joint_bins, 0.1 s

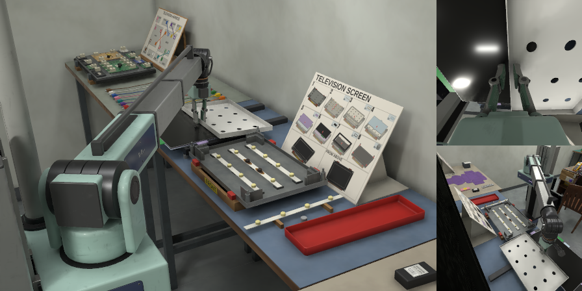R joints -55 89 280 280 4 -92 -35, 623 830 874, -8 0 -100, 100 0 -8, 16. Torso joints 631. Base. Camera -118 -1017 1632, 37 84 -40, 90 -43 -6

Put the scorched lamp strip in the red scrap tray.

128 131 127 127 128 125 128 43 128 128 128 128
